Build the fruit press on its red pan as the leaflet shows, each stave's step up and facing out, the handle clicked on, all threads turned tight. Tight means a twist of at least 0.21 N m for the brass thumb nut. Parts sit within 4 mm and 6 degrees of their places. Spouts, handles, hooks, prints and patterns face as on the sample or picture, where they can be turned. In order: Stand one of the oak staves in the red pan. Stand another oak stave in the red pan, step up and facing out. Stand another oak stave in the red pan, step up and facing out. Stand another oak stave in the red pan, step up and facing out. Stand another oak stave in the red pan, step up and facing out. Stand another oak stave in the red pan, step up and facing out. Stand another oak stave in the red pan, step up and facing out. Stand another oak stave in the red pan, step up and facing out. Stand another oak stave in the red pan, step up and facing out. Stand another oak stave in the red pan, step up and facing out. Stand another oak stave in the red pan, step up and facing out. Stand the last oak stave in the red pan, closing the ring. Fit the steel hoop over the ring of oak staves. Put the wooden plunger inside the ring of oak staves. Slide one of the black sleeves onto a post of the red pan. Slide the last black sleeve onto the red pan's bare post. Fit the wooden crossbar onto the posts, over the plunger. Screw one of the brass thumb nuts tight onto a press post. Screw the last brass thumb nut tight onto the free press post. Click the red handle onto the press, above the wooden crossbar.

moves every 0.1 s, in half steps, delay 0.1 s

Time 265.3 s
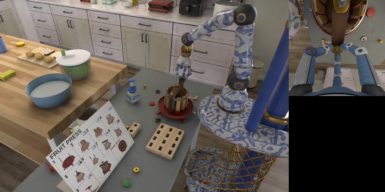C537 R563678534500600500449500586022t500481646i517509647m485510646e614570490

R504498500500618500500
R504498500500618500500
R504498500500616500500i480490489m513489492
R502498498498616500500
R502500498500618500500
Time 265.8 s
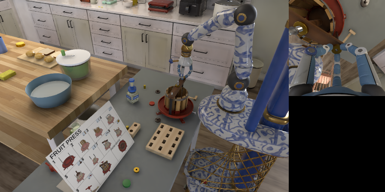C537 R563678534500600500550499587022t500480647i517508646m485510646e614570489

R502500500500618500500
R502498500500616500500
R500498500500616500500
R500500500500616500500
R500498500500608500500t500508497i490494495m509494496
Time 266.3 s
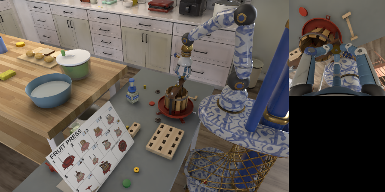C537 R563678534500600500600500498022t500479647i515509646m484509646e614570489

R500496500500590500500t500501500i499499500m501499500
R500496500500564500500t500499500i501500500m499500500
R500496500500532500500t500499500i501501500m499500500
Rt500498499i501501499m499500499
Rt500498499i502502499m498501499
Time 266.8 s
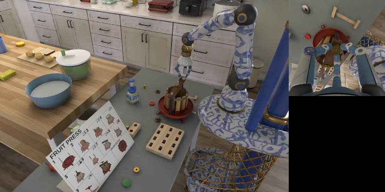C537 R563678534500600501582500443026t500477647i517509647m482510647e615570489

Rt500495499i506504499m494503499
R500500500500494500500t500496500i506504500m495503500
R500498498500470500500t500498500
R502498498500442500500
R502498500502414500500
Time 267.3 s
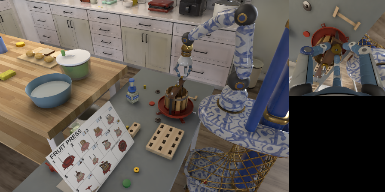C537 R563677534500600501590500456038t500473646i523513646m477513646e615570489

R500498500502394500500
R500498500500386500500
R502500500500384500500
R502500500500384500500
R500500500502384500500
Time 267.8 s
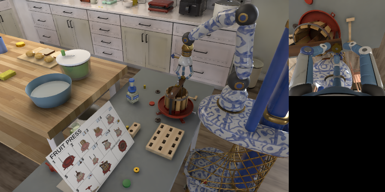C537 R563677534500600501587500549038t500473646i523513646m477513646e616569489

R500500502502384500500
R500500502500384498500
R500500502500384498500
R500500502500382500500
R500498500500382500500
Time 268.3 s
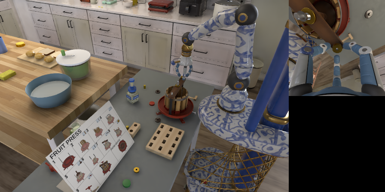C537 R563677534500600501500499600038t500473646i524513646m477513646e615569489

R500498500502384500500
R498500500502384500500
R500500500500384498500
R498500500500384498500
R498500500502384500500
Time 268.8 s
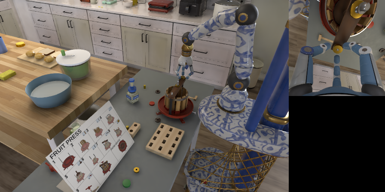C537 R563677534500600501412500548038t500473646i524513646m477513646e616569489

R500500500502382500500
R500500500500382500500
R498500500500384498500
R500500498502384498500
R500498498502384500500
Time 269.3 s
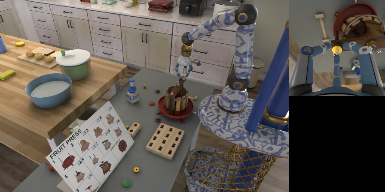C537 R563677534500600501415500447038t500473646i524513646m477513646e615569490

R500498498500384500500
R500500500500384500500
R500502500502382498500t500502500i498499500m501499500
R502502498502382500500t500505500i496498500m503498500
R502502498500386500500
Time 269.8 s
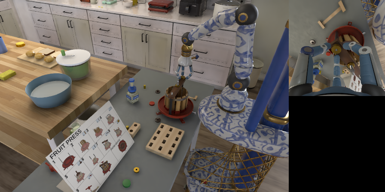C537 R563677534500600501506501400036t500474646i523513646m477513646e616569490

R500502500500404500500t500505500i496498500m504498500
R500502500502426500500t500499500i496498500m504498500
R500502500502456500500t500499500
Ri496498500m504498500
Ri496498500m504498500
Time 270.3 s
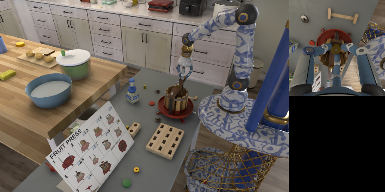C537 R563678533500600501566501425027t500476647i517510646m482510646e616569490

Ri501500500
R500500500500504500500t500501500i499499500m501499500
R498500502500528500500t500507497i492495496m507496496
R498500502498558500500t500511496i487492493m512493493
R498500502498586500500t500508497i489494495m510494495
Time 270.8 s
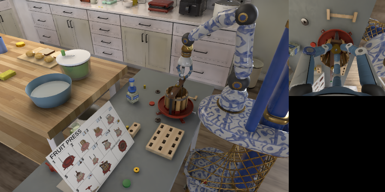C537 R563678533500600501556501417023t500478646i516509646m485510646e616569490

R500500502500606500500t500508497i488494494m510491494
R500500502500616500500t500509496i486493493m511489493
R500498504500618502500t500510496i484493492m513488492
R502498504500616502500t500511495i482492490m514487490
R502500504500616500500i481493490m513485490
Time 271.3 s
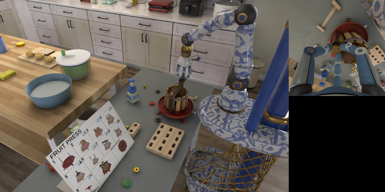C537 R563678534500600501462501407021t500480645i516508646m488512646e615570490

R502500504498618500500i481494490
R504498504498614500500i480495490m510482491
R504498502500588500500
R502498502500558500500i479498490m508478491
R502498506500542502500i480502491m506476491
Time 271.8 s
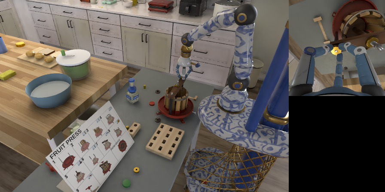C537 R563678533500600501404501473020t500480645i516503645m490516645e615570490

R500500502500494500500i480504492m506475491
Ri480506492m505474491
hold
Rt501511495i481506493
hold
Rt501514494i477504490m511471487
R502498508500508500500t501523487i468497480m520465475
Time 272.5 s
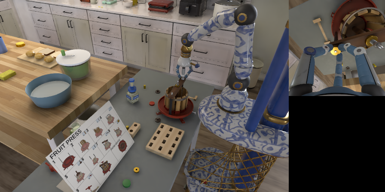C537 R563679533500600501403501474019t500480645i514505645m489515645e615570490

R505496510498518500500t501525485i466496477m523464471
R505496512500522500500t501525485i465496477m523463471
R505496510500522500500t501525485i465497477m520462473
R502500502500492500500t501525486i465497478
Rt501525486i466498478m520461473
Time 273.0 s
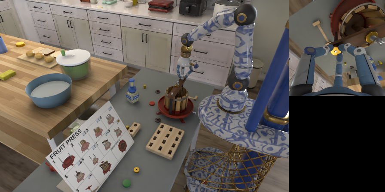C537 R563678533500600500401500487018t500481644i513505645m490515645e615570490

hold
Rt501525485i468498479m521461472
hold
R502498506t501513494i482498491m515477487
R502496506t500500501i500499500m501500500
R503494510500488500500t500499500i501500500m499500500
R503494514500466500500t500499500i500501500m499500500
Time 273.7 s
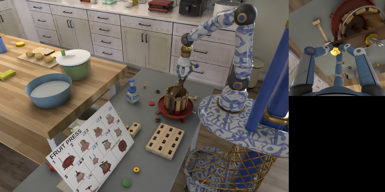C537 R563678533500600500402500479020t500480645i513506645m488515646e615570490

R503496514500442500500t500498499i499501499m498499500
R503500510500420502500t500498500i498500498m497500500
R502502506500408502500t500495500i503502498m491501500
R502502502502404500500t500496501i504501498m491499500
R500502502502412500500i505500499m492498501
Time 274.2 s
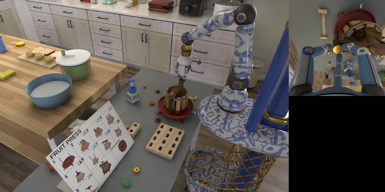C537 R563678535499600500427499432030t500477645i519513647m485517646e615570490

R500502500500428500500t500498501i504500500
R500502498500450500500t500503501i498499501m502496501
Ri498499501
Rt500504501i497499501m504496500
R500498500500500500500t500505500i496498500m505496500
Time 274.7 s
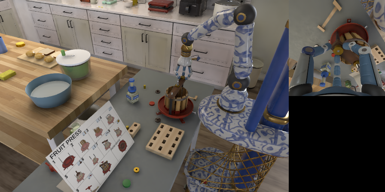C537 R563678535500600500474500403033t500476647i522513646m479513647e614570491

Rt500505500i495498500m505497500
Rt500506500i495497500m505497500
Rt500505500i499500500m501500499
Rt500506500m500500499
Rt500506497i491495496m510494495
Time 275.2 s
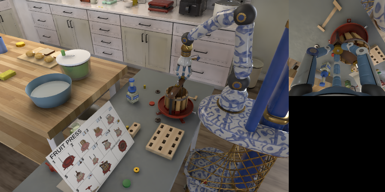C537 R563678535500600500474500403024t500483647i519511647m482510648e615570491

Rt500516491i477486487m525486486
Rt500525483i466480475m535480474
R502500500t500527482i464479472m537480471
hold
hold
R502498498500510500500
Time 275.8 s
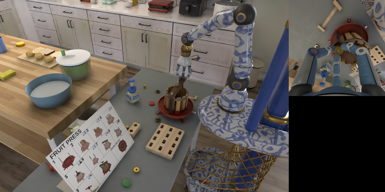C537 R563679535500600500474500403019t500486646i518510646m484508646e614570491

R502498498500518500500i464479472m536482472
R504500498500522500500
R504498498500522500500
R504498498500522500500i463482472
R504500498500522498500
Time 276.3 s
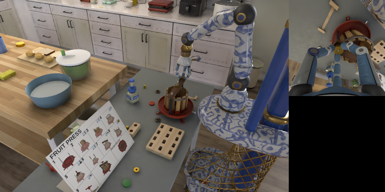C537 R563678535500600500459500409019t500486646i520508646m486510646e615570491

R504498498500522498500i461484472m533478473
R504498498500524500500
R506498496500524500500
R504498496500522500500i459487472m530475473
R504500496500516500500
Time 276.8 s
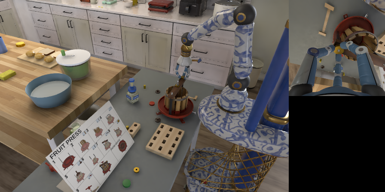C537 R563678535500600500442500419020t500486646i521506646m488513646e614570491

R504498496500512500500t501526483i458489472m530473473
R502498496500510500500
R500500498500508500500t501526483i459491472m530471472
R500500500500508500500
R500498500498510500500t501526483i459493472m530470471
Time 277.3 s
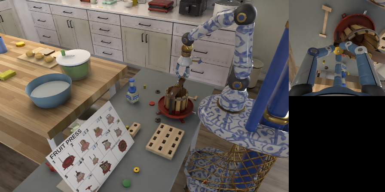C537 R563679535500600500434500424019t500486646i519505646m487514647e615570490

R500498500498514500500
R500500500500518500500t501526483i458494472m529468471
R500500498500516498500
R500498498500512498500t501525484i457496472m528466471
R500498500500510500500t501525483i458497472
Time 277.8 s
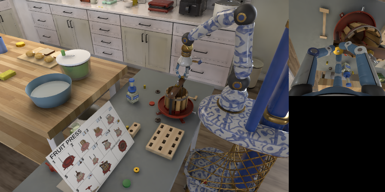C537 R563679535500600500426500433019t500486645i519504646m487515647e615570491

R500500500500500500500t501525483i457498472m528465470
Rt502525484i457499473m527464470
Rt502525484i457500473
Rt502525484m527463469
Rt502525484i457501472
Rt502522487i460497475m528467472
R498498500t501509496i482500493m514486492
R500496500t500499500i500500501m500500501
R500496500i501501500m499500500
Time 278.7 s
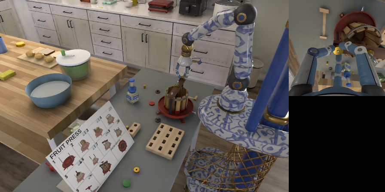C537 R563678535500600500426500432019t500486646i519504646m487515647e615570490

Rt500499499m498500499
Rt500499499i500502499m498500499
Rt500496499i502504499m496501499
Rt500489501i506508500m491500500
R500490500t500490501i505510500m493499500
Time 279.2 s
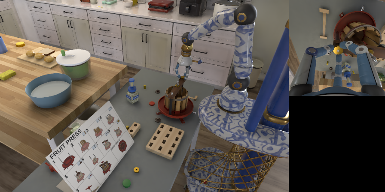C537 R563678535500600500426500433026t500482645i522505646m484517647e615570490

R500470500t500494501i502506501m495498500
R496444498i499502501m498498500
R487424491500498500500i498500500
R471424478500494500500t500496500i501502500m497501500
R445454459500490500500
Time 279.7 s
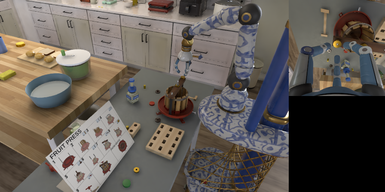C537 R562667534500600500426500433039t500473646i525513647m476514647e620569488

R420490445500488500500
R406520436498486498500
R403534430498486500500
R405542426500486502500
R409542422500486502500
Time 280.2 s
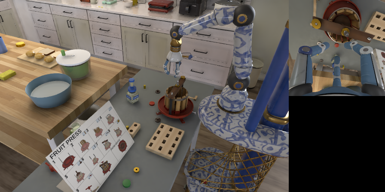C537 R542665520501600500434500425045t500469646i526516647m474516647e610570489

R415544415498484502500
R422544409498484502500
R434544402498484502500
R443544395500484502500
R451544391500484502500
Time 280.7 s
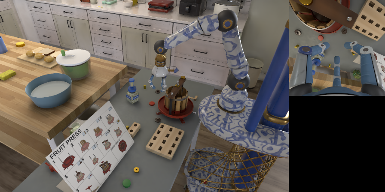C537 R521677497501600500445500417045t500469646i526516647m474516647e592576488

R457544388498484502500
R463544386498484500500
R465544386498484500500
R465544386500486502500
R465542388498486502500e455540447
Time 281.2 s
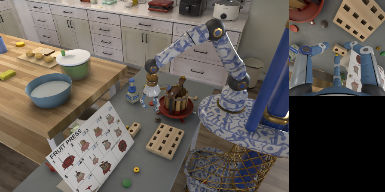C537 R509688468501600500457501410045t500469646i526516647m474516647e578584480

R467542388498484502500e454546445
R467542386498484500500
R465542388500484502500
R465542386498484502500
R465544386498486502500
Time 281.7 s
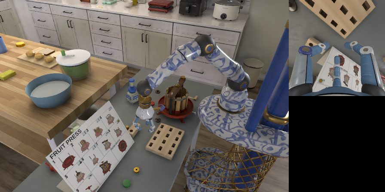C537 R500700438501600500470501404045t500469646i526516647m474516647e565597465

R463544388498486502500
R463542390498484502500
R467540396498486500500
R471540414500488500500
R478540437500492502500
